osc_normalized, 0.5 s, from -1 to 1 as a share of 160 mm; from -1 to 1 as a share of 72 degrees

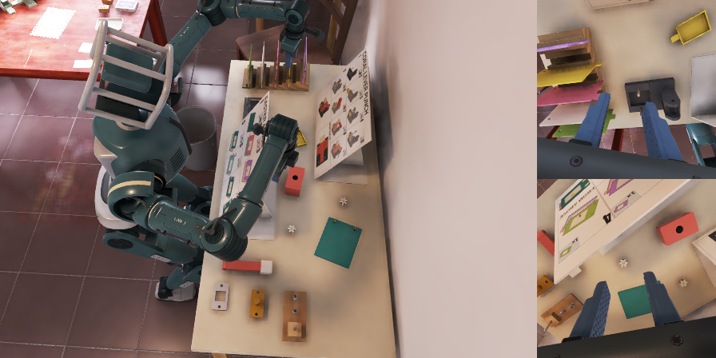R 428 -144 303, 0 5 -100, 50 86 4, 39. L 508 344 267, -3 9 -100, -48 -87 -6, 37. Base. Camera 335 -819 1354, 5 53 -85, 100 -7 2

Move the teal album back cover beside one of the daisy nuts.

[0.390, -0.082, -0.305, 0.030, 0.020, -0.283, 0.37, -0.060, 0.411, -0.203, 0.046, 0.043, -0.272, 0.53, 0.000, 0.000, 0.000]
